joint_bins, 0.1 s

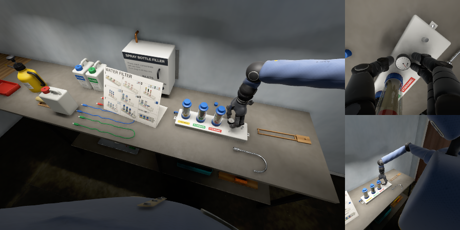R joints 91 33 -117 99 -64 -3 -54, 747 -185 70, 0 0 -100, -88 -48 0, 43, tips 0 -33 177, 15 32 178, -15 32 179. Torso joints 805. Base. Camera 130 15 832, 58 17 -80, 28 -96 0

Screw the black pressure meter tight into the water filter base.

130 127 124 128 131 129 91 55 128 128 128 128 128 128 128 128 128 128 128 128 128
